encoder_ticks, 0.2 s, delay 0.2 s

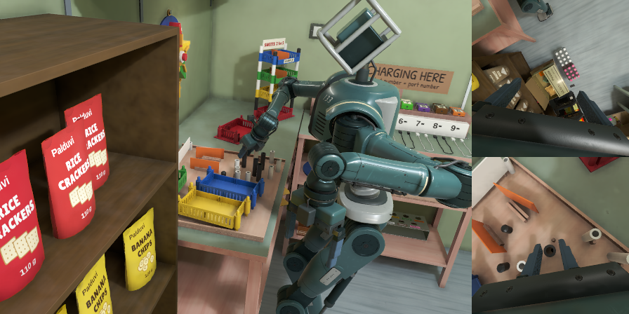R joints 76 44 -102 126 -138 95 120, 414 -204 888, 43 -30 -85, -56 -83 1, 33. L joints 89 136 -78 119 -83 99 -143, 121 559 1044, 1 0 -100, -79 61 -1, 110. Torso joints 417. Base. Camera 156 1295 1580, 17 -89 -42, -97 -22 7
2914,2549,887,3476,472,3130,3419,33,3063,3595,1161,3406,1098,3178,417,110,417,0,0,2048

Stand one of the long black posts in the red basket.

2913,2549,887,3477,472,3131,3420,7,3063,3595,1161,3406,1098,3178,417,110,417,0,0,2048
